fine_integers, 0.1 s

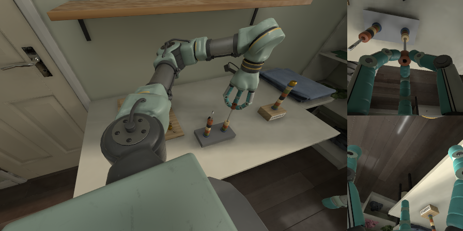R 451 -34 227, 0 0 -100, 0 100 0, 142, tips 0 -82 147, 71 41 147, -71 41 147. L 440 357 198, 0 0 -100, 82 58 0, 17, tips 0 16 147, 15 -9 146, -15 -9 146. Base. Head 67 46. Camera 57 76 551, 26 64 -72, 92 -38 0
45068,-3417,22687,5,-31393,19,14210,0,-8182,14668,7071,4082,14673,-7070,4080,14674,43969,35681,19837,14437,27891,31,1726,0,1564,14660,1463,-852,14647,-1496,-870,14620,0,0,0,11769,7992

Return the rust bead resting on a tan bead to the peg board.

45057,-3412,22692,7,-31403,9,14210,0,-8180,14669,7068,4079,14675,-7068,4079,14675,43916,35683,22929,14448,27910,22,248,0,505,14164,163,-65,13953,-212,-110,13935,1,14,2,11746,7987
